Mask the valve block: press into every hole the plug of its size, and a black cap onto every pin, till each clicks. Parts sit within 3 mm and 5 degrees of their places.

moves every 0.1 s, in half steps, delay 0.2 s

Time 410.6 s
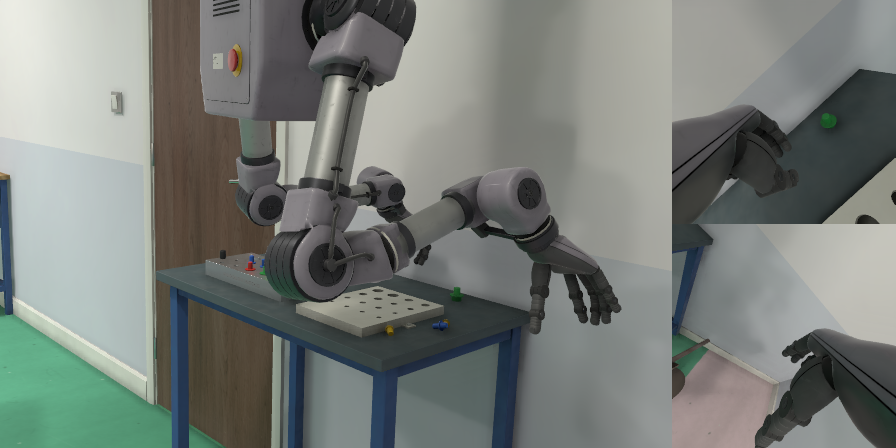C510 R592584525510598483584501554096t515488623i526605624m505606625r484606622l460602603e497555486 L562603698502600501410503456026t515474624i522432625m505433625r489460566l473462559e472558638

L591526468500536500500
L556540481500524500500
L527544490
L507530496
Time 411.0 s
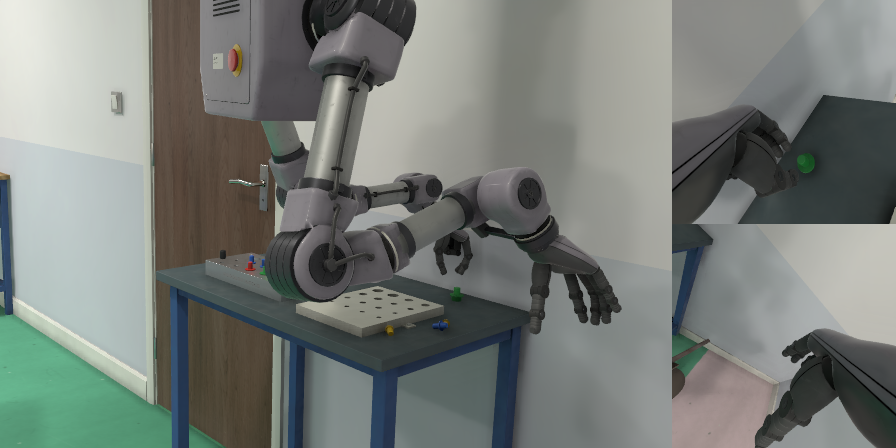C510 R592584525510598483584501554096t515488623i526605624m505606625r484606622l460602603e497555486 L578608692502600501403502476026t515474624i522432625m505433625r489460566l473462559e491554637

hold
hold
hold
L498502501500502500500
hold
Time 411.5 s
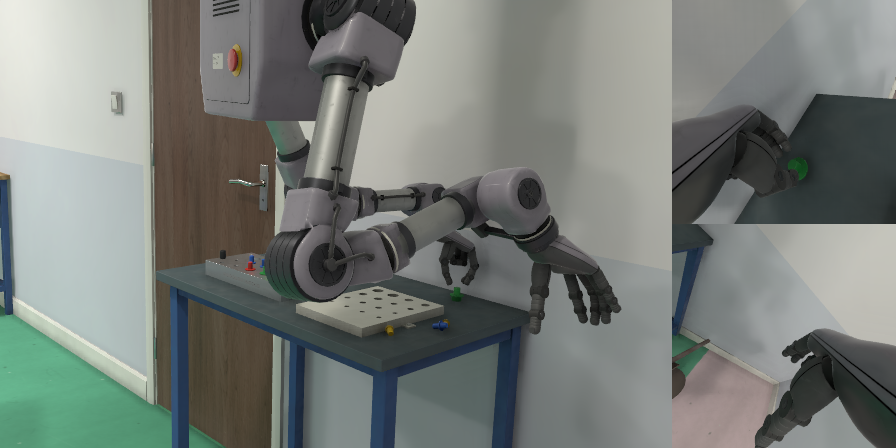C510 R592584525509598484584501554096t515488623i526605624m505606625r484606622l460602603e497555485 L579612691502600501403502477026t515474624i522432625m505433625r489460566l473462559e492554637

hold
hold
L500510500
L500522500
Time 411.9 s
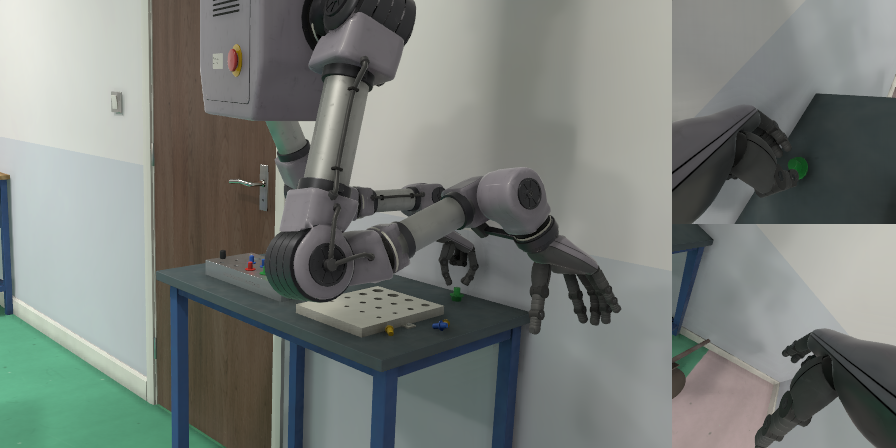C510 R592584525509598484584501554096t515488623i526605624m505606625r484606622l460602603e497555485 L579612691502600501403502478026t515474624i522432625m505433625r489460566l473462559e492554637

L500530500
L500526500
L500514500
hold
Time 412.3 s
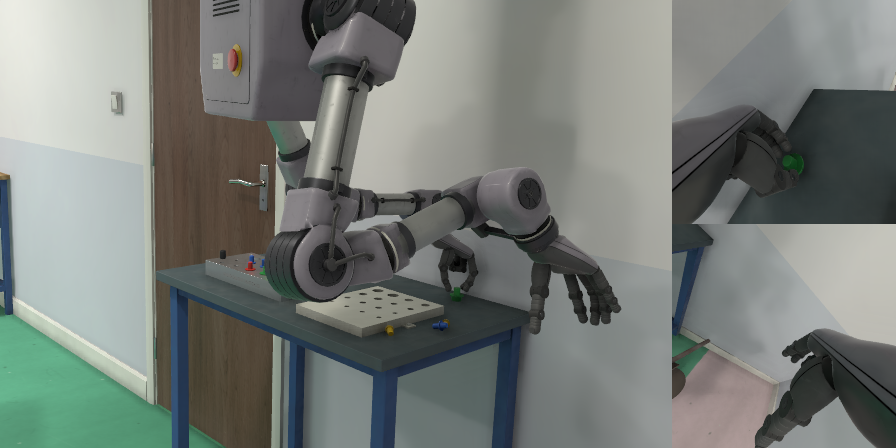C510 R592584525509598484584501554096t515488623i526605624m505606625r484606622l460602603e497555485 L579617692502600500403502478026t515474624i522432625m505433625r489460566l473462559e493553638

hold
L500500500t500499500i500501500m500501500
Lt500496500i500505500m500504500
hold
Lt500496500i500505500m500504500
Lt500497500i500505500m500504500
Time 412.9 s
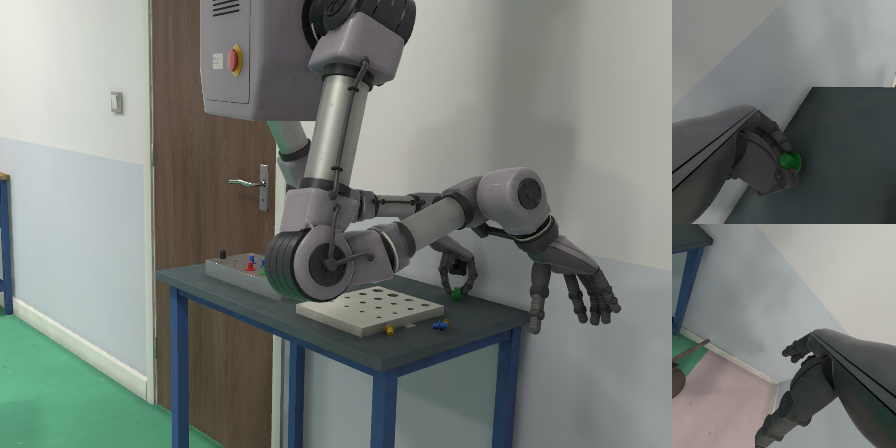C510 R592584525509598484584501554096t515488623i526605624m505606625r484606622l460602603e497555485 L579617692502600501403502478020t515471624i522436625m505436625r489460566l473462559e493553638

Lt500497500i500505500m500504500
Lt500497500i500505500m500504500
Lt500496500i499505500m500504500
Lt500501500i500500499m500504500
